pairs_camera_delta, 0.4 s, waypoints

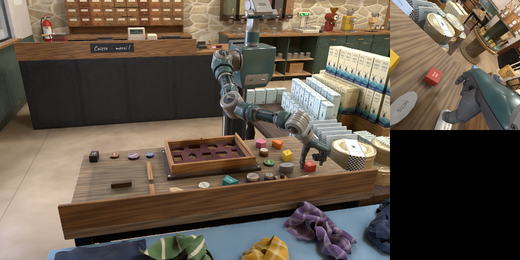R 474 138 1251, 0 93 36, 96 -10 27, 49, tips 15 3 125, 15 91 126, 6 44 74, -10 40 66, -21 39 59. Base. Camera 699, 1 -92 -40

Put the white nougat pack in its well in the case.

position x=-33 y=+16 z=-27 rotation rx=-14.8 ry=+2.0 rz=-4.5 grip=+1 thumb thumb_x=+0 thumb_y=+0 thumb_z=+0 index index_x=+0 index_y=+0 index_z=+0 middle middle_x=+0 middle_y=+0 middle_z=+0 ring ring_x=+0 ring_y=+1 ring_z=+0 little little_x=+0 little_y=+0 little_z=+0 | base forward=+0 left=+0 turn_left=+0.0
